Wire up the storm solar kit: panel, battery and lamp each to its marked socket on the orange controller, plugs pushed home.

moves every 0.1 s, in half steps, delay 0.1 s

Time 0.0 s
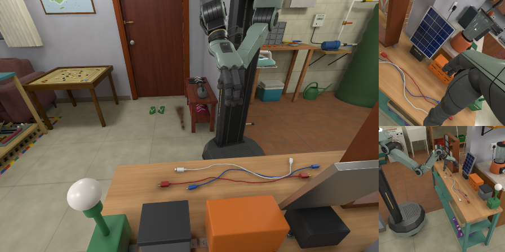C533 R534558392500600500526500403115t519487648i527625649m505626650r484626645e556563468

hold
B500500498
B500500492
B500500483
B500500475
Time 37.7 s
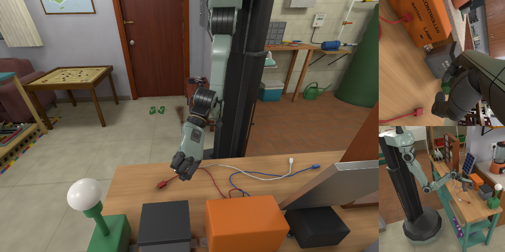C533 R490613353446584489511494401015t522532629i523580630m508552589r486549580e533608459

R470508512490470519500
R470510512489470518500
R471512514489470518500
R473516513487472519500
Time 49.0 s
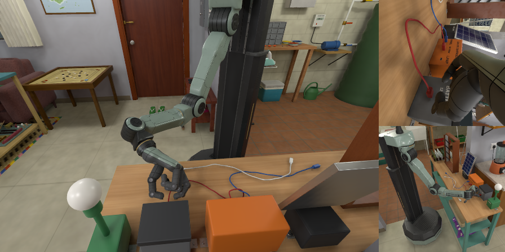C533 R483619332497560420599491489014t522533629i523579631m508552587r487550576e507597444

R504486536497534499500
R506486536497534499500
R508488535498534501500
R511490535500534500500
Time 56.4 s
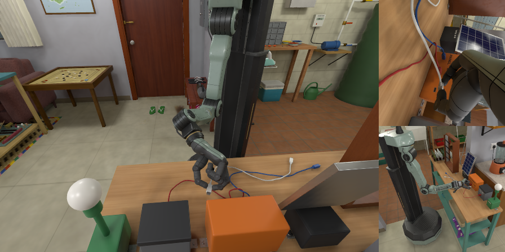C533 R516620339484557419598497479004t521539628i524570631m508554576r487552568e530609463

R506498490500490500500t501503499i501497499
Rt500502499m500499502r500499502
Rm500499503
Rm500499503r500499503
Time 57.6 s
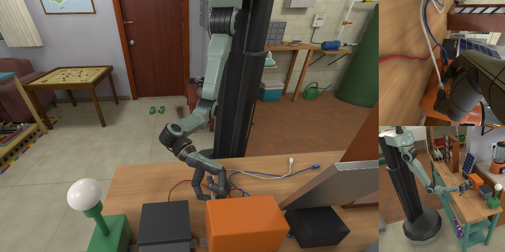C533 R519626332509559419599490504005t521538628i525570631m508553580r487550571e522604449

R501502486501494497500
hold
R501500497
hold
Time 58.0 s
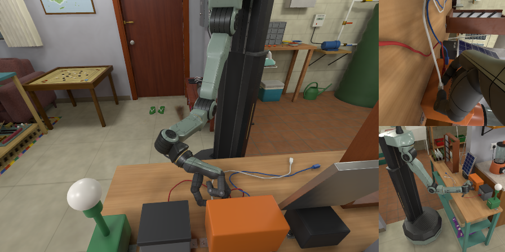C533 R519627329515559420599488509005t521538628i525570631m508553580r487550571e520601445

hold
R499500498t500504499i500496498m500499502r500500501
R500500496498500501500t501507497i501493496m500499501
R501500493t502511495i502489494m500500499r500500499
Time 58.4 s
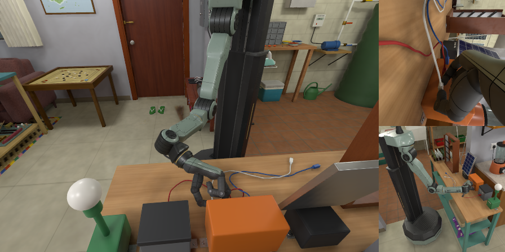C533 R519628329514558420599488509004t521538628i524570631m508553581r487550572e520601445

R502500495m500501497r500501497
R502500495t502512496
R501500493m500501497r500501498
R501500493t502513495i502488494
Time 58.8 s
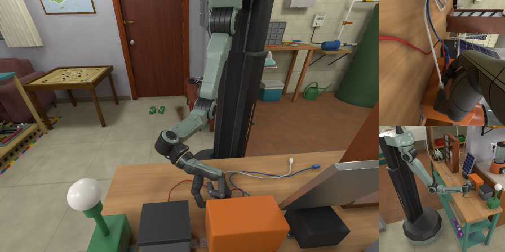C533 R519628328514558420599488509004t521539628i525569631m508554578r487551569e519601444

R501500493t502515493i502485492r500500499
R501500493t502517492i502483491
Rt502520491i504481489
Rt503522489i504479487
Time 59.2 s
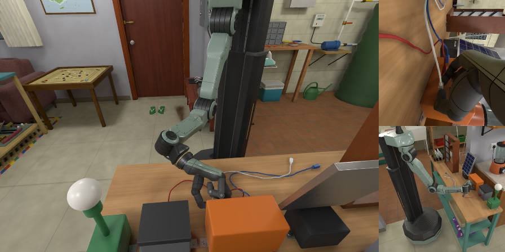C533 R519627327514558420599488509004t521539628i527569631m508554576r487551568e519601443

Rt503524487i502478485
hold
R500498491
hold
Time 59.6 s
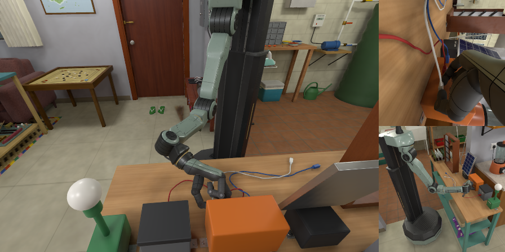C533 R519628327514558420599488509004t520539628i525569631m508554576r487551568e519601443

R500500488
R501500486
R502500483
R501500481
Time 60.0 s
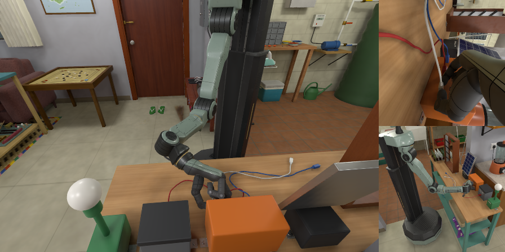C533 R519627327514558420599488509004t521539628i525569631m508554576r487551568e519601443

R501502481
R501502481
hold
hold
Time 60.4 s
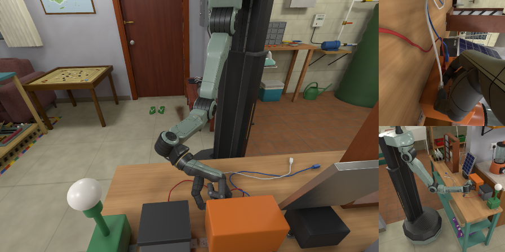C533 R519627325514558420599488509004t521539628i525569631m508554576r487551568e519600442

hold
hold
R501502493
R501502497
R500502500
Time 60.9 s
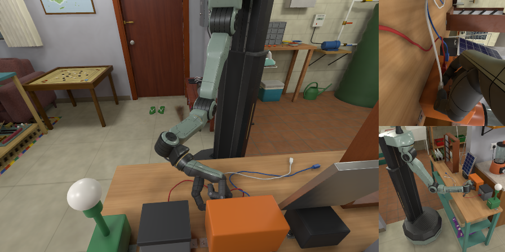C533 R519627325514558420599488509004t521539628i525569631m508554576r487551568e519600442

R499502503
hold
R500500500t505522488i504478485m500500499r500501499
Rt504518491i503482489m500500498r500501498
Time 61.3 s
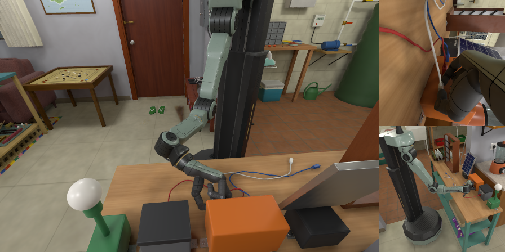C533 R519628326514558420599488509004t520539628i525569631m508554576r487551568e519600442

R500500500t503514493i502486491
Rt502511495i501489493
Rt502509496i502491495
Rt501503499i501497499
R499498498t500499500i501500500
hold
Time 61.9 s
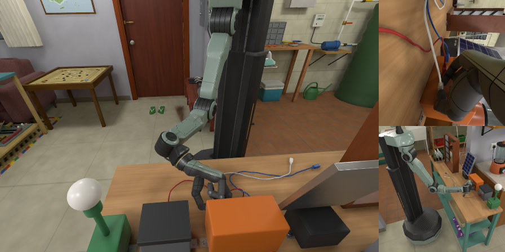C533 R519627326514558420599488509005t521538628i525570632m508554574r487552566e519600442

R501498497t500499500i500501500
R501490502t500499500i500501500
R501480511t500497500i500503500
R506472527506502499500t500494500i499508499m500499505r500498504
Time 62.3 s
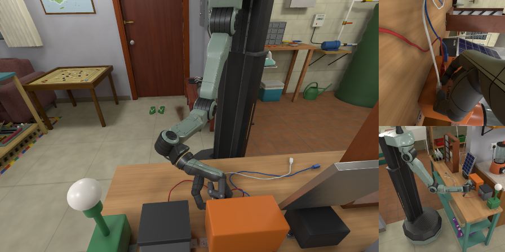C533 R520625327514558420599488509008t521536628i525572632m508554574r487552566e519601443

R512464541511504499500t501497500i499507499m500499507r500496507
R522464556519506496500t501500500i499504499m500501509r500497509
R534466564528508496500t500503500m500500507r500498507
R548472565532508496500t500502500m500500506r500500506
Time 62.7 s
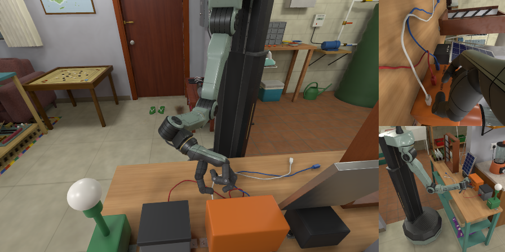C533 R523619337512566426599486503014t522533629i524578630m508554583r487548574e522603448

R561480560534508495500m500499505
R571488552536510496500r500500503
R577496546536510496500
R580498540534510495500
